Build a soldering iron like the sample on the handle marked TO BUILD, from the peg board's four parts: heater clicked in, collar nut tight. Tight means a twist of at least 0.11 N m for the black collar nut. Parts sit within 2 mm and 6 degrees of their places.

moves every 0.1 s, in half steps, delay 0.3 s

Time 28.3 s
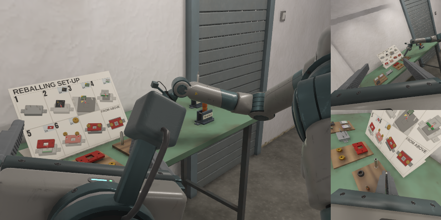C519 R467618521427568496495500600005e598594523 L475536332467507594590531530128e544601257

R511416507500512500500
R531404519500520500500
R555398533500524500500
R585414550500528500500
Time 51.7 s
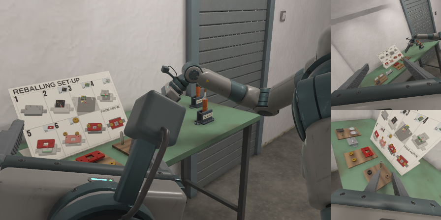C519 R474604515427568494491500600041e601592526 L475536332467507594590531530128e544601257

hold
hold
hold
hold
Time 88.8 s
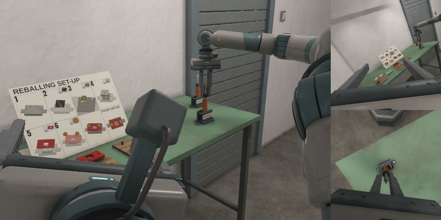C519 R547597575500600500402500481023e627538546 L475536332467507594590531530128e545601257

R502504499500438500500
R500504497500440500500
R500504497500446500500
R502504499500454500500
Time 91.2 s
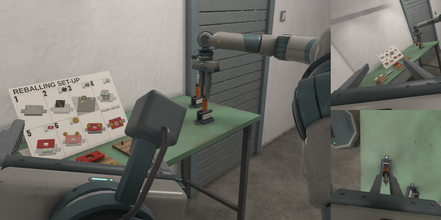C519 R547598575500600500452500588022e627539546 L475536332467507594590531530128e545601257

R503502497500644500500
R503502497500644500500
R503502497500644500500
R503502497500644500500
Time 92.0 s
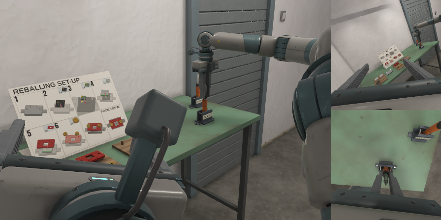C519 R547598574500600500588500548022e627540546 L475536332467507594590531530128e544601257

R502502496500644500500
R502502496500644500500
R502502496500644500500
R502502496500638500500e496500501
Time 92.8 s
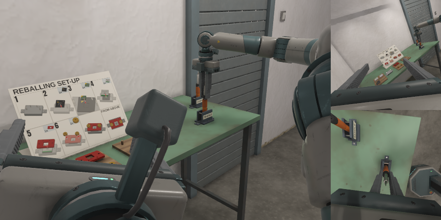C519 R547599574500600500553500415022e627541546 L475536332467507594590531530128e545601257

hold
hold
R502498499500500500500
hold
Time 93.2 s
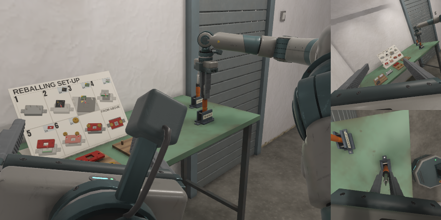C519 R547599574500600500544500410022e627540546 L475536332467507594590531530128e545601257

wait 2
R502498499500458500511
R502498496500414500500
R502498496500378500500
R502498499500364500500
R503496500500360500500
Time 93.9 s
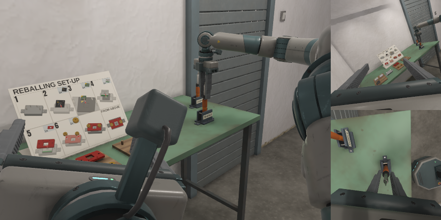C519 R547599574500600500559500419033e627540546 L475536332467507594590531530128e545601257

R501496502500358500500
R502496499500358500500
R502496499500358500500
R502498499500358500500
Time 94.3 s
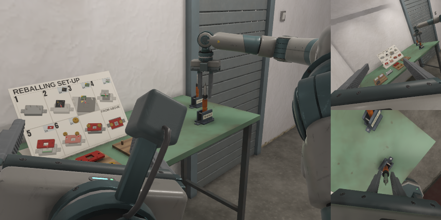C519 R547598574501600500598499482033e627540546 L475536332467507594590531530128e545601257

R502498499500358500500e498490501
R502498499500358500500
R502498499498358501500
R502498499498358501500
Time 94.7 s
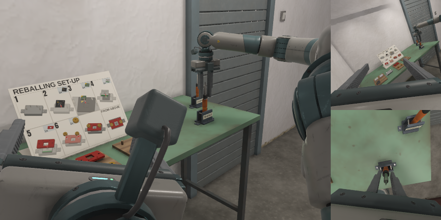C519 R547598574501600500582499557033e627540546 L475536332467507594590531530128e545601257

R502498499498358501500
R502498499500358500500
R502498499500358500500
R502498499500358500500
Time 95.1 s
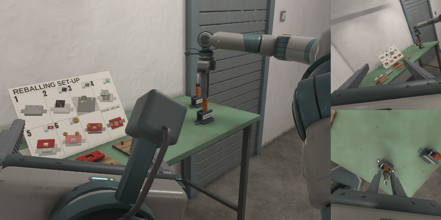C519 R547598574500600500517500599033e627539546 L475536332467507594590531530128e544601257

R502498499500358500500
R502498499500358500500
R502498499500358500500e500494500
R502498499500358500500
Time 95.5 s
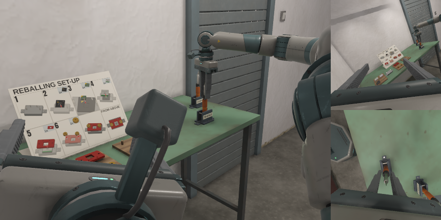C519 R547598574500600500442500582033e627539546 L475536332467507594590531530128e544601257

R502498499500358500500
R502498499500358500500
R502498499500358500500
R502498499500358500500
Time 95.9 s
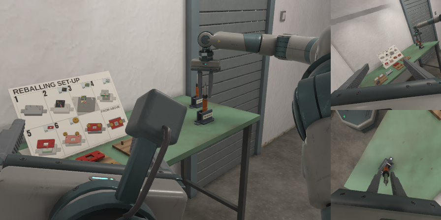C519 R547598574500600500401500517033e627538546 L475536332467507594590531530128e544601257

R502498499500366500500
R502498499500402500500
hold
R502498499500478500500
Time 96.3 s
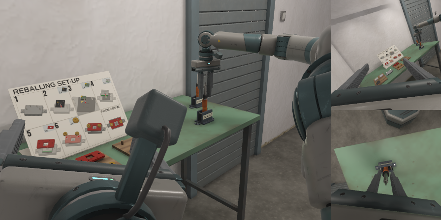C519 R547598574500600500418500443033e627538546 L475536332467507594590531530128e544601257

R502498499500494500467
hold
hold
hold
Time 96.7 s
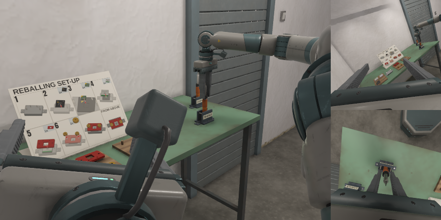C519 R547598574500600500434500425023e627538546 L475536332467507594590531530128e544601257

R502498499500508500500
R502498499500544500500
R502498499500586500500e496496501
R502498499500620500500
R502498499500636500500
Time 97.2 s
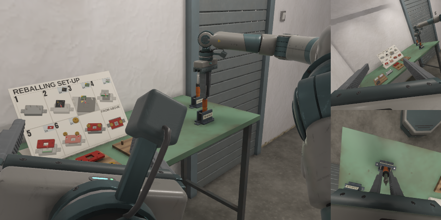C519 R547598574500600500430500428023e627538546 L475536332467507594590531530128e544601257

R502498499500640500500
R502498499500642500500
R502498499500642500500
R502498499500642500500
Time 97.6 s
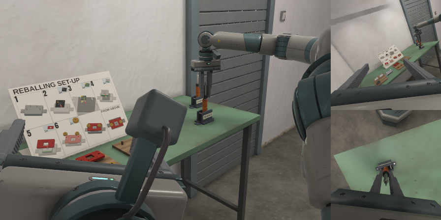C519 R547598574500600500401500490023e627538546 L475536332467507594590531530128e544601257

R502498499500642500500
R502498499500642500500e497500500
R502498499500642500500
R502498499500642500500
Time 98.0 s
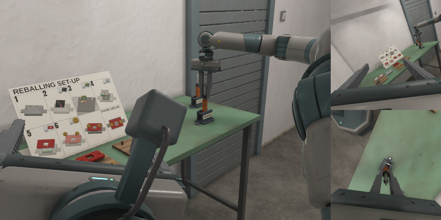C519 R547598574500600500422500563023e627539546 L475536332467507594590531530128e545601257

R502498499500642500500
R502498499500642500500
R503498497500644500500e496500501
R503498497500644500500
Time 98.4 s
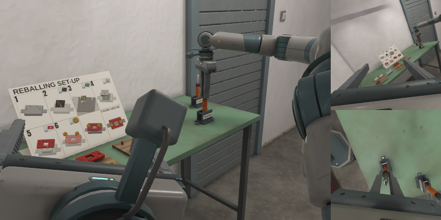C519 R547598574500600500490500599023e627539546 L475536332467507594590531530128e545601257

R503498497500642500500
R503498497500642500500
R503498497500642500500
R503498497500642500500
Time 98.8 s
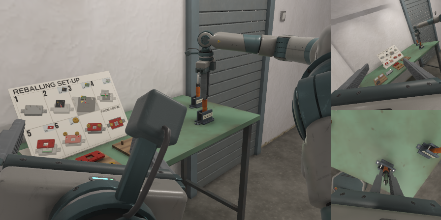C519 R547598575500600500564500577023e627539546 L475536332467507594590531530128e545601257

R503498497500642500500
R502498496500642500500e497500500
R502498496500642500500
R500498497500642500500
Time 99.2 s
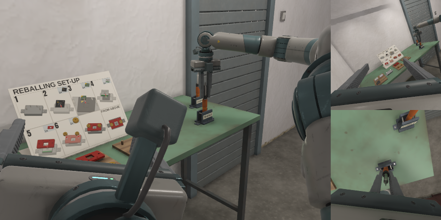C519 R547599575500600500600500510023e627540546 L475536332467507594590531530128e545601257

R500498497500642500500
R500498497498636501500
R500498497498600501500
hold
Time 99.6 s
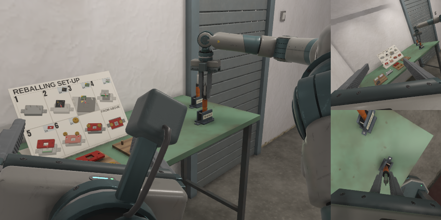C519 R547599575501600500577500436023e627540546 L475536332467507594590531530128e545601257

R500498497500522500500
hold
hold
hold
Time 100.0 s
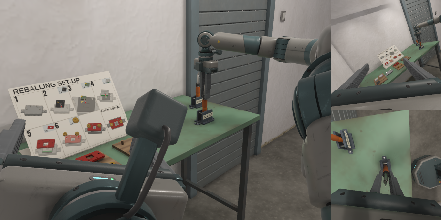C519 R547599575500600500543499410023e626541546 L475536332467507594590531530128e545601257

R500498497500456500510
R500498497500412500500
R502498499500376500500
R502498499501362502500e501490502
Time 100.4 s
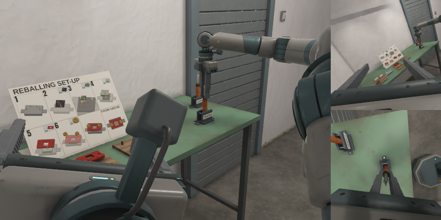C519 R547599574501600500546499411033e626541546 L475536332467507594590531530128e545601257

R503498500498358501500
R503498500498358501500
R503498500500358500500
R502498499500358500500
